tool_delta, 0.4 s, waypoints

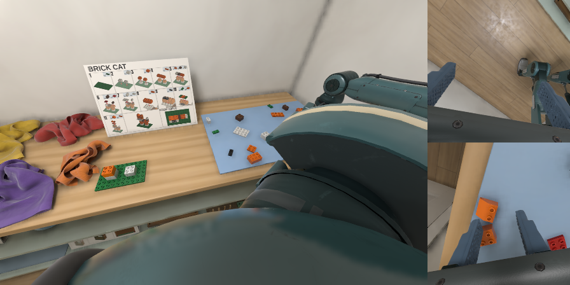R 366 387 406, 0 100 0, -73 0 68, 46. L -550 239 -185, 0 100 0, 72 0 69, 110. Base. Head -44 46. Camera 464, 0 72 69, 100 0 0

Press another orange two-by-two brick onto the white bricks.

R453465520500499494500 L500500500 B500500500 E501500
